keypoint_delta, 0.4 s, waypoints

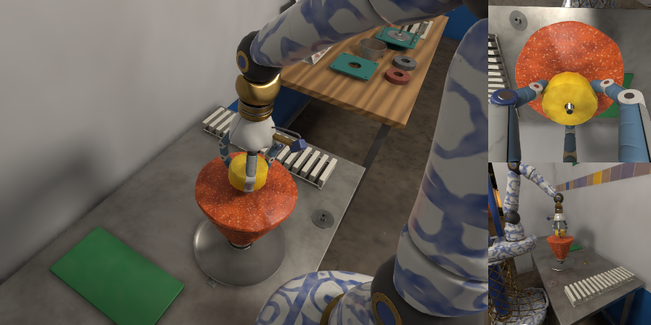R 42 475 448, 0 100 0, -87 0 -49, 71, tips 0 -44 146, 37 22 146, -37 22 146. Base. Camera 767, 5 71 70, 100 -7 0

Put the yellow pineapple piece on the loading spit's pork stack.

R501530500485501493511499507t500521495i472484491m526482491 B500500500
